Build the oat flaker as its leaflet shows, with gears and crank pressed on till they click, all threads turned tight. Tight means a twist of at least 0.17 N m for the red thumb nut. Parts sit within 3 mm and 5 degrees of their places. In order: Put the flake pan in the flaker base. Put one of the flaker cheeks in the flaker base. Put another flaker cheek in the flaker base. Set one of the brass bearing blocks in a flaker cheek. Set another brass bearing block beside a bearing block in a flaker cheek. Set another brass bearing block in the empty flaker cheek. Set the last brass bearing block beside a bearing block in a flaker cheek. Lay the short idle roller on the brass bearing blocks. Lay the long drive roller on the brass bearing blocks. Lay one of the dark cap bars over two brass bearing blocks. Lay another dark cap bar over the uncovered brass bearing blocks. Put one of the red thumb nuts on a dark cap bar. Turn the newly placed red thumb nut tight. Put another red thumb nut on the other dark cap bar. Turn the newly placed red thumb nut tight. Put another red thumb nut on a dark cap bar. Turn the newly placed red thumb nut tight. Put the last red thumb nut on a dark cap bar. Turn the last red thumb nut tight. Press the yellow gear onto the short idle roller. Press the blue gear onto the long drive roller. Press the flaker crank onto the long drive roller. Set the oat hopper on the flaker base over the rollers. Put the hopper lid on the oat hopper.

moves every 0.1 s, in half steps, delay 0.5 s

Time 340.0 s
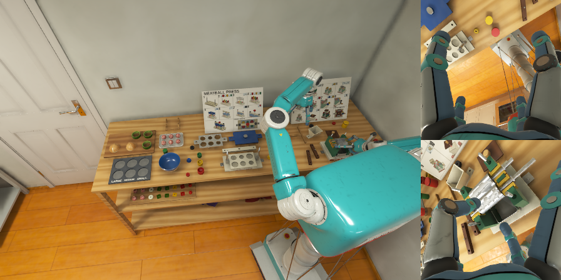C550 R696769461488571569507570429043t500472623i595500610m500528623r405500610e766698410 L601699458499600500594501533126t500573623i573500623m500427623r427500623e555659405

hold
hold
Rt500505500i498500500m500497499r503500500
Rt500518503m500487503
Rt500538506m500475505
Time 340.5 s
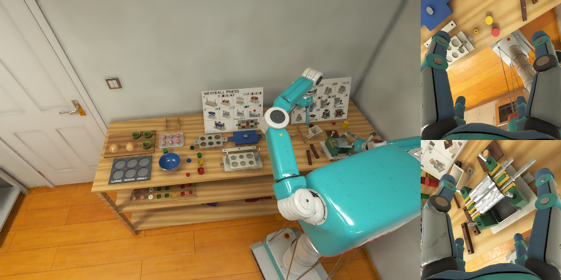C550 R696769461488571569507570429125t500430624i575500622m500569625r424500622e766698410 L601699458499600500594501533126t500573623i573500623m500427623r427500623e555659405

Rt500537503m500475504
Rt500530499m500475502
Rt500516497m500475499
Rt500511495m500478497
Rm500482496
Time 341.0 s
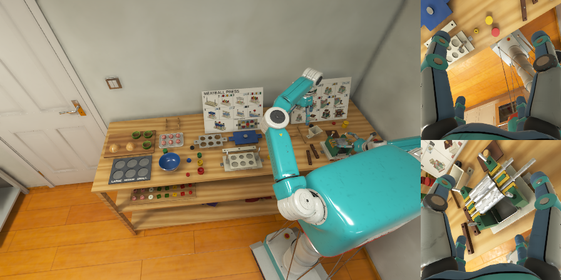C550 R696769461488571569507570429115t500438625i571500623m500566624r429500623e766698410 L601699458499600500594501533126t500573623i573500623m500427623r427500623e555659405

Rt500504498
hold
hold
R496490498498504502500
R490480499495508507500
